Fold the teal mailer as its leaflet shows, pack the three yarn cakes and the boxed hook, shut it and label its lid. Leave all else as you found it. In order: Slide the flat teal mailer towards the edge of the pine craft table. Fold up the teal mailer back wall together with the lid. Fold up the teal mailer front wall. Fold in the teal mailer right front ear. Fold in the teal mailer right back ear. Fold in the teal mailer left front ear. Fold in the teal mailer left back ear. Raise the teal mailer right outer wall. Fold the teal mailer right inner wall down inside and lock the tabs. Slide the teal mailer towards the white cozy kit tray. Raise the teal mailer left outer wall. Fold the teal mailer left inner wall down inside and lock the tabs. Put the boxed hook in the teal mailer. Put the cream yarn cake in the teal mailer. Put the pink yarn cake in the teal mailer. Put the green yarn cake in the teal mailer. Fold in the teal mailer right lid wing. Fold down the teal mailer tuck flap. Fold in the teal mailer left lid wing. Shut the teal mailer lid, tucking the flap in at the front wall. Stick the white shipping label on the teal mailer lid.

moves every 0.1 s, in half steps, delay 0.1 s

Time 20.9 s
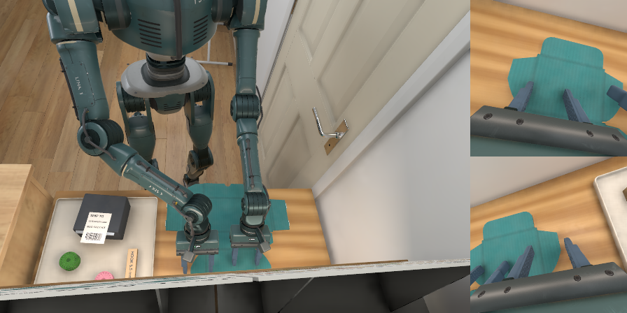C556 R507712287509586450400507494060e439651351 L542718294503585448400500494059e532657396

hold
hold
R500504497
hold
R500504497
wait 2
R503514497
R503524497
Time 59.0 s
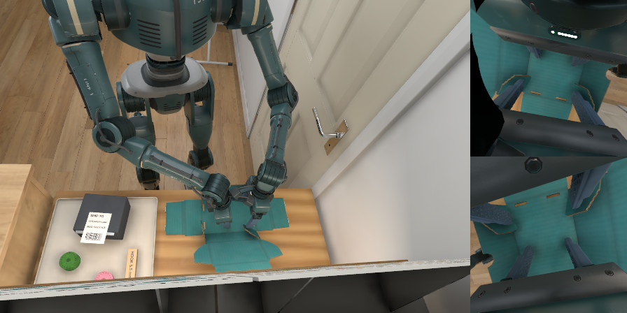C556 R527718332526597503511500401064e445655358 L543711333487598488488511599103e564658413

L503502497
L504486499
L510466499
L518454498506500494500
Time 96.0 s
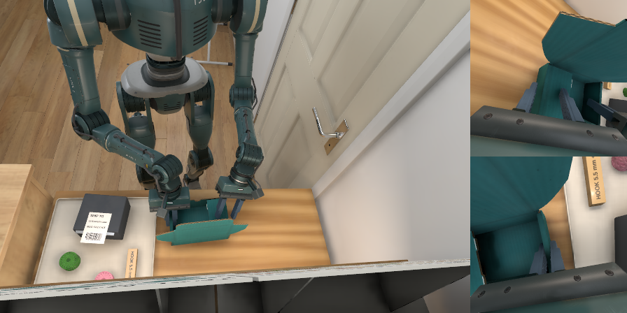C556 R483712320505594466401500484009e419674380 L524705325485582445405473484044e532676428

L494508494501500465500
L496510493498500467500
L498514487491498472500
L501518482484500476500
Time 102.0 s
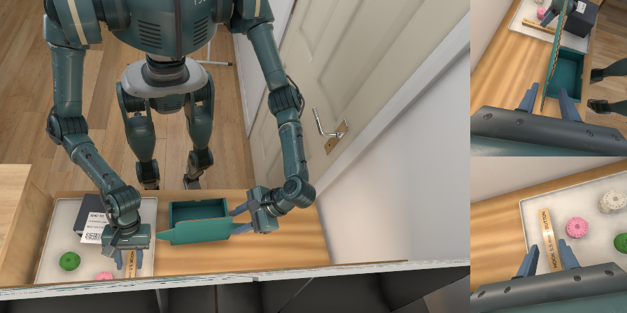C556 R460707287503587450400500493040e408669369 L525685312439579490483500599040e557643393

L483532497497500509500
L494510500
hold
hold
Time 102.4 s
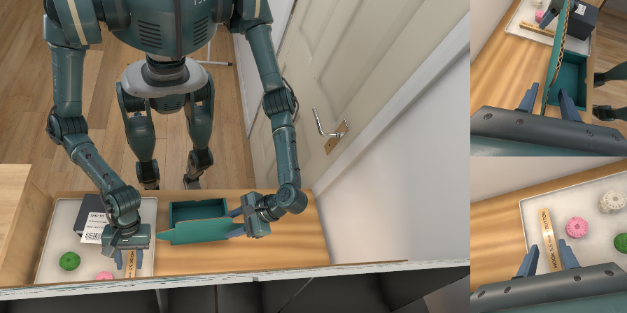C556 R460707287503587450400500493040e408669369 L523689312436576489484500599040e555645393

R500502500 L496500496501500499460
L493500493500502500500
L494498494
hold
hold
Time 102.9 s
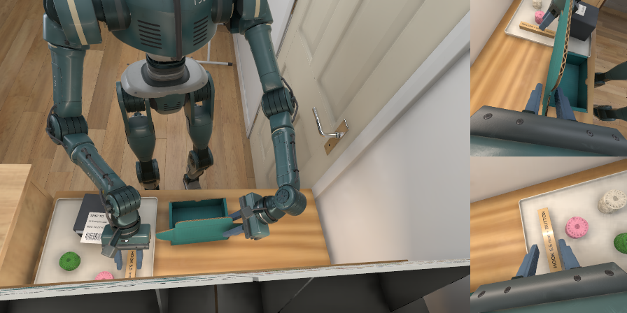C556 R460707287503587450400500493040e408669369 L522689311436576490484500599017e554644391

hold
hold
R500512489514498503500
R498522479528496503500
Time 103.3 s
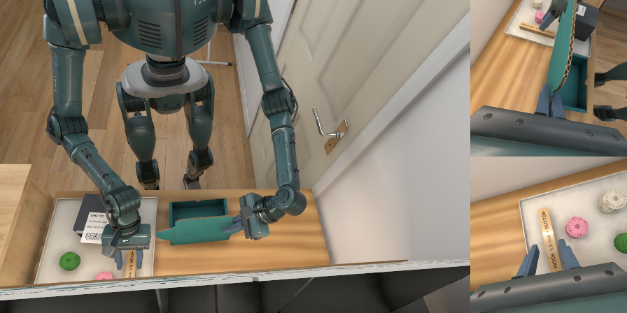C556 R460708287503587451400500493040e409668367 L522689311436576490484500599002e554644391

R498524476527496501500
R500528480521498501500
R500530486513498501500
R501528490
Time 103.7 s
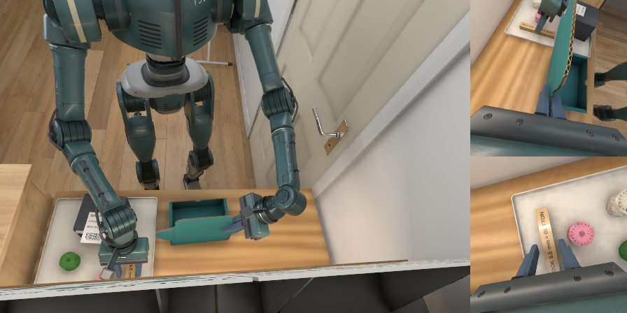C556 R460714282503595468400500490040e416663360 L522689311436576490484500599002e554644391

R500516494
R500504497
hold
hold
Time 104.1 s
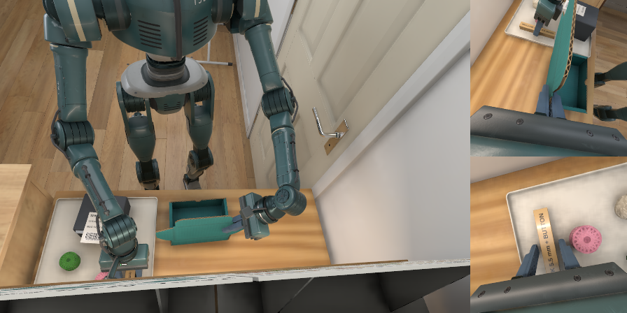C556 R460716281503595469401500490040e416663360 L522689311436576490484500599002e554644391

R499502501500500500497
hold
R500500500500500500497
hold
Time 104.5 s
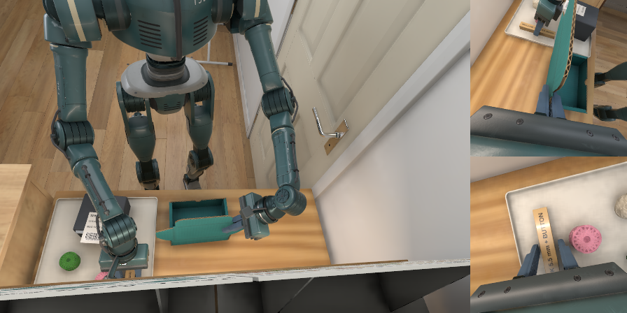C556 R460717281503595469401500490034e416663360 L522689311436576490484500599002e554644391

R500500500500500500497
R500500500
R500500500500500500497
hold
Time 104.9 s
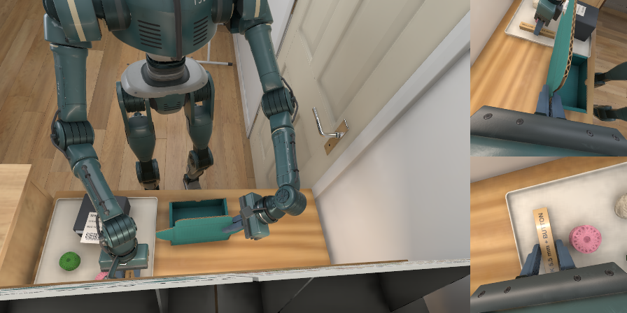C556 R460717281503595469401500490028e416663360 L522689311436576490484500599002e554644391

R500500500500500500497
hold
R500500500500500500497
hold
R500486506
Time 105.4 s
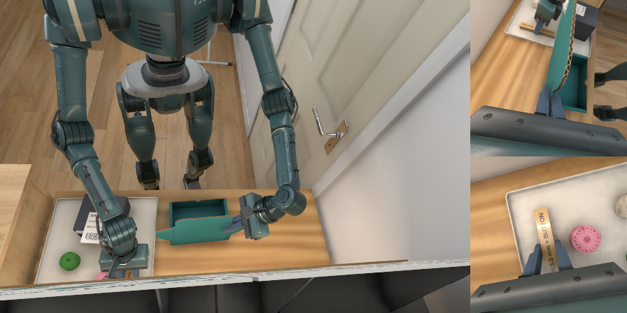C556 R460717281503595469401500490025e416663360 L522689311436576490484500599002e554644391

R499462518
R496448530
R497446537
R498452548497496500500
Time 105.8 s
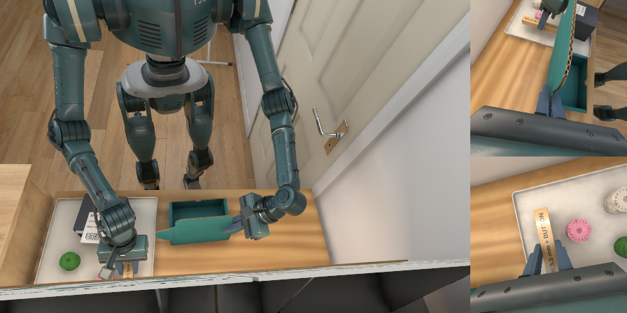C556 R459707287503595469401500490025e412665362 L522689311436576490484500599002e554644391

R500462562492492500500e456516533
R502472578490486501500
R506478588490480501500
R513484592492474503500
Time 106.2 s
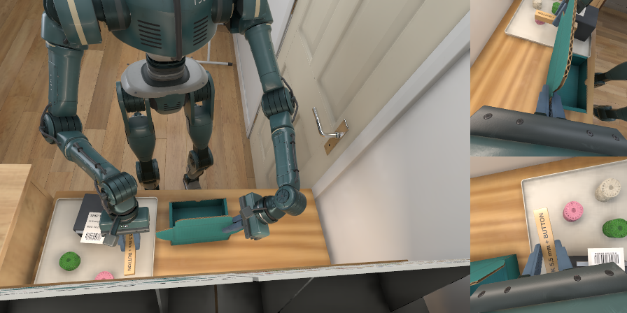C556 R460700303506592462402498480025e402669371 L522689311436576490484500599002e554644391

R520492590496466504500
R532496585500456506500
R539500577503448508500
R546500565501444510500
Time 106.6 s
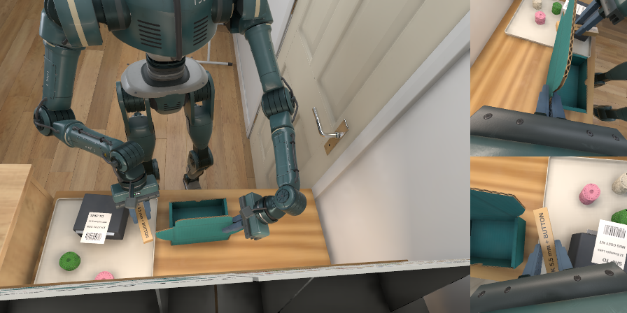C556 R466698321514592464414493450025e396670377 L522689311436576490484500599002e554644391

R553500546500442508500
R561500526499442507500
R567500512496442507500
R569500504494442506500
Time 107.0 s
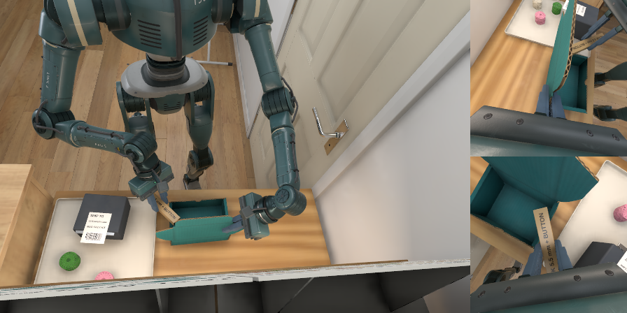C556 R479698328522593470444487418025e400668371 L522689311436576490484500599002e554644391

R569500501493442504500
R569500498493444504500
R568500494493444504500
R568504485493442504500
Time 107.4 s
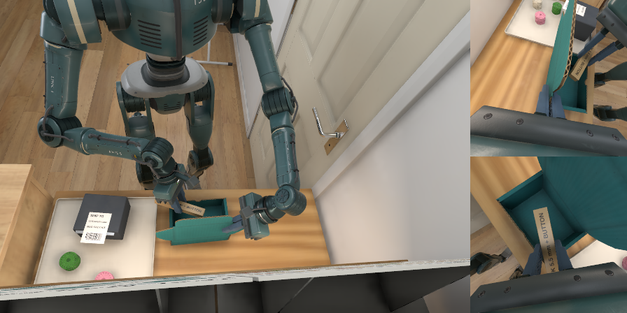C556 R494698328530593477484481403025e408665363 L522689311436576490484500599002e554644391

R568508471492442506500
R555506470493456504500
R527502484499478501500
hold
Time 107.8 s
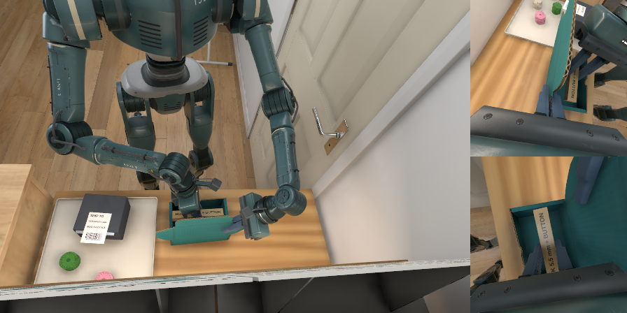C556 R505700323533593484515478404025e417660356 L522689311436576490484500599002e554644391

hold
R500500500
R503512494
R503530486
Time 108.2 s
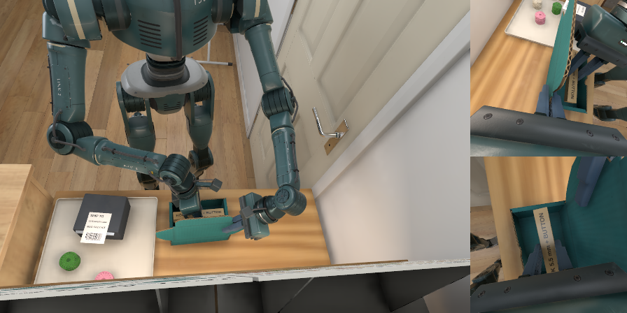C556 R505701323534593484515478404025e417660357 L522689311436576490484500599002e554644391

R504542482
R504544482
R503542486
R501538490
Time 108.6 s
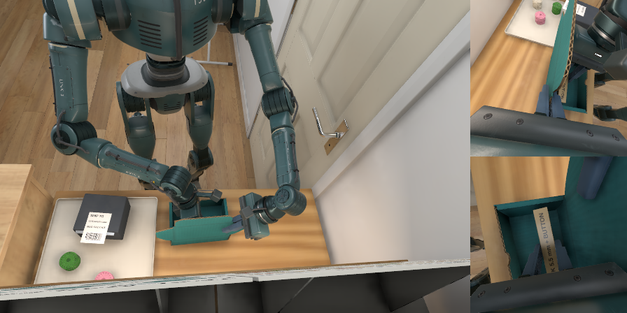C556 R506710319534593484515478404025e419661358 L522689311436576490484500599002e554644391

R500534494
R500528497
R500518497
R500508500
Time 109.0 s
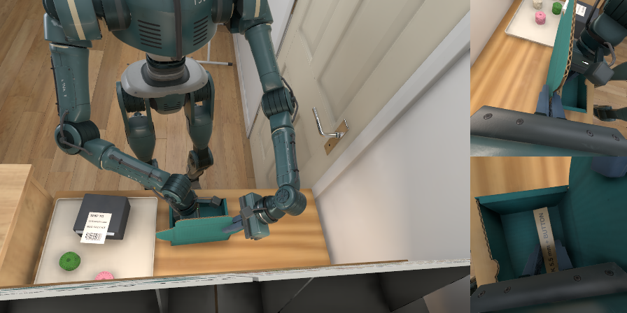C556 R506716318534593484515478404025e420662359 L522689310436576490484500599002e554644391

R500502500
hold
hold
R500500500499500501513
hold
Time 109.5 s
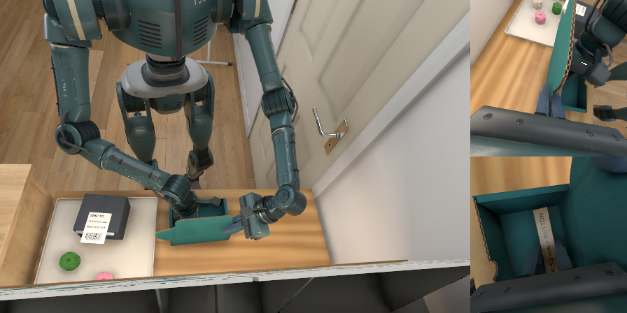C556 R506716318534593484515478404027e420662359 L522689311436576490484500599002e554644391

hold
hold
R499488504
R499458510
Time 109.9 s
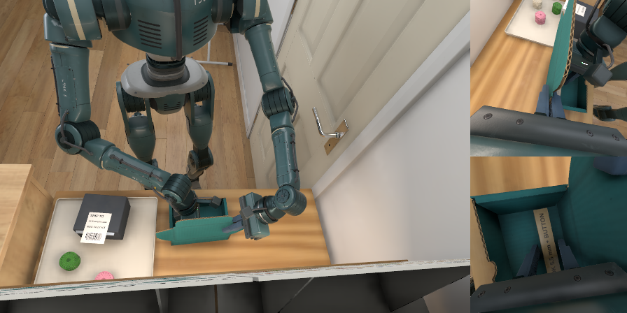C556 R506715319533593483515477404038e419662359 L522689311436576490484500599002e554644391

R494438511500504497500
R489438511500512497500
R477450511499524496500
R465464510494536492500
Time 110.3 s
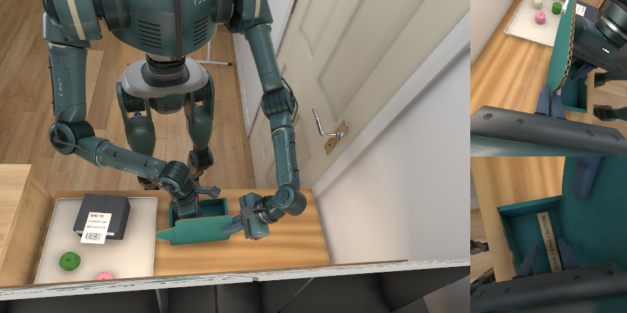C556 R504703321534592481509477403038e417661358 L522689311436576490484500599002e554644391

R452476506493546490500
R441482500496552490500
R429486492499552490500
R418488484501548490500
